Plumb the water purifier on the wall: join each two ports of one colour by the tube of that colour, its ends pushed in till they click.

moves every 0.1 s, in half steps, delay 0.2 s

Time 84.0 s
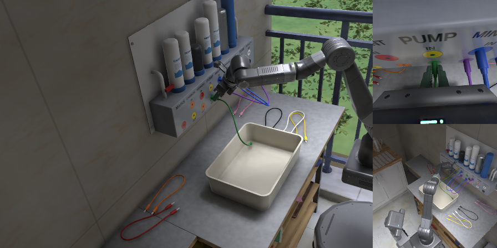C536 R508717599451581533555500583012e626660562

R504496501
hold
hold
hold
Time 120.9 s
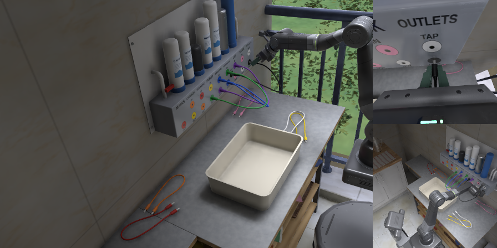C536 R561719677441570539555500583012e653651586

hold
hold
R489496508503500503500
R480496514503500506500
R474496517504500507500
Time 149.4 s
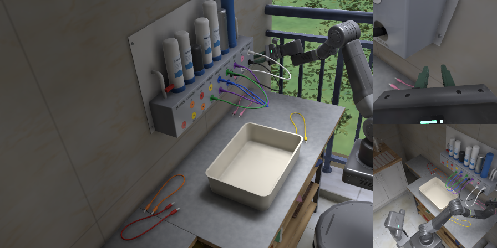C536 R564732707408534517503462592028e653668622

R462592461502442462500
R469582463503444466500
R478576463502448467500
R482572462502450467500
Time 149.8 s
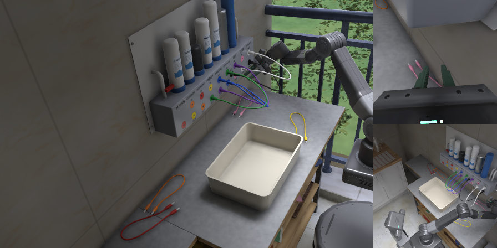C536 R554756699424560475449469580028e644690640

R485572459502452467500
R491574456502456470500
R492570457502466476500
R492560460502476482500
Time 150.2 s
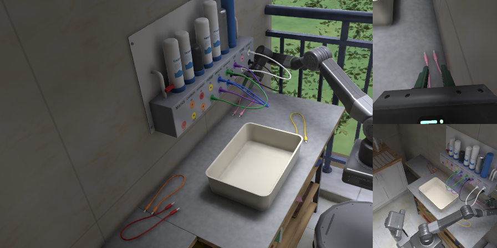C536 R551773690455576453418485556028e633711647

R492546469502486490500
R493534476500494497500
R497518486
hold
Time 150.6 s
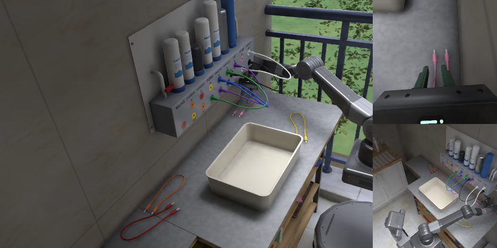C536 R549784684468580449411493545028e627718647

hold
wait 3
R500496497
hold
hold
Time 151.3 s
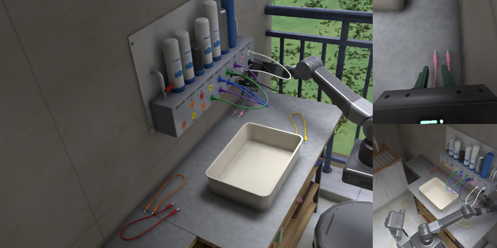C536 R548785683467579449411493545028e627718646

R500498497
hold
R497502494501500499500
R487520481513504493500
R481538469523506489500
R482536467517504492500
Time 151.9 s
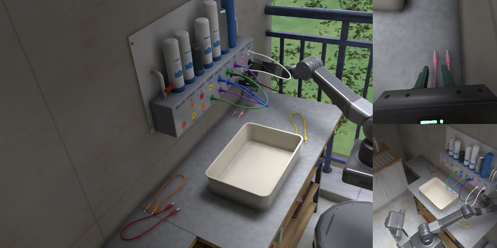C536 R548786683468581450411493546028e626716645

R489534477
R493526487
R494514491
R499506493
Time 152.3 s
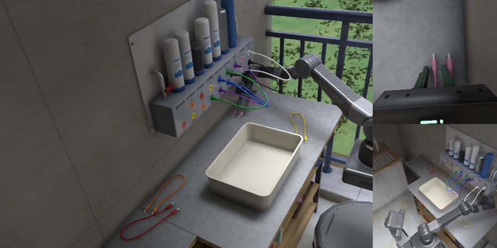C536 R544793677471586459412493547028e623712641

R500502494
R500500497
hold
R500498497
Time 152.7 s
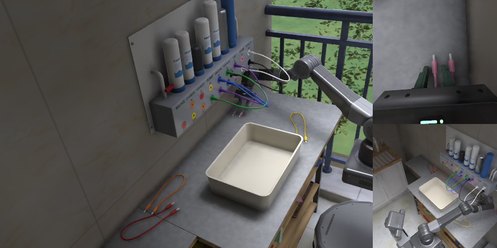C536 R543796676471586459412493547028e623713641

hold
R500498497500500500472
hold
hold
hold
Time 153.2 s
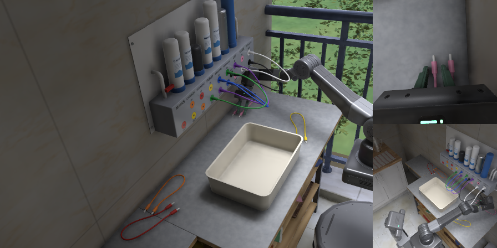C536 R543796676471586459412493547016e623713641

hold
hold
R504466496496504501500
R507436493487510501500
R517424489470520504500
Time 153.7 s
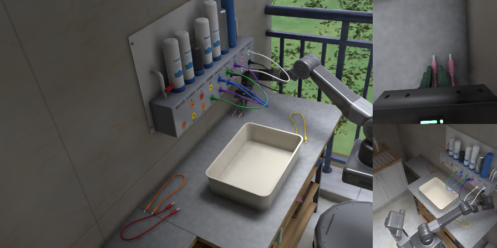C536 R543793676470586458413494548012e623712641

R528430486453532507500
R534440492443538508500
R534448498442540509500
R534454506445542512500
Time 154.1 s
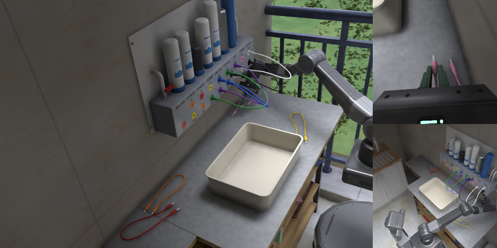C536 R548780674458572444423505564012e628707642

R538450513449544514500
R544440519459548512500
R545428520474552511500
R545420512494550508500
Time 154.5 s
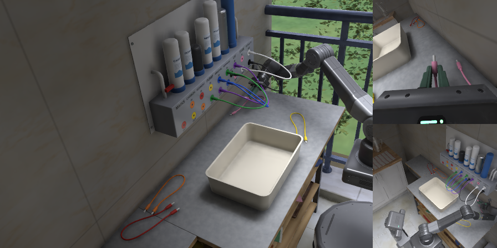C536 R557767677429539441449530581012e641699645

R547418502510546504500
R557410498511548503500
R562400501507554504500
R558388508498558513500
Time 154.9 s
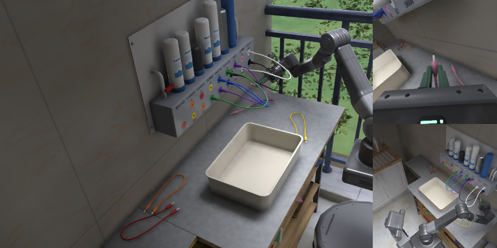C536 R568749679410535472482527594012e653675630

R548380515491558523500
R535374519490558530500
R522368517493556532500
R517366511491556531500
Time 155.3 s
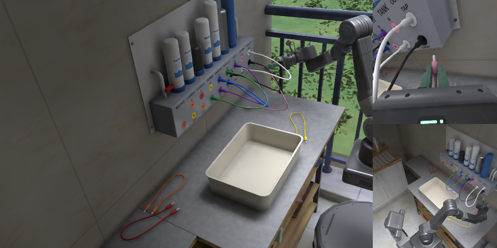C536 R579723683403520514520532593012e662657607

R514368506490554527500
R513376499487550518500
R507386493484546510500
R504406487487538496500
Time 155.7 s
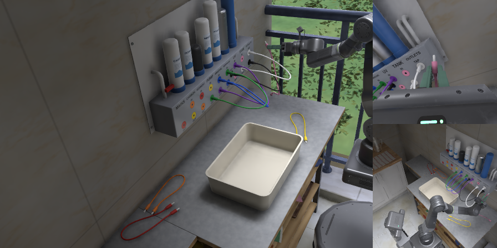C536 R583698685412506547544544578012e666649589

R503428480490530482500
R510444482492528472500
R517456480493526465500
R527464476493524459500
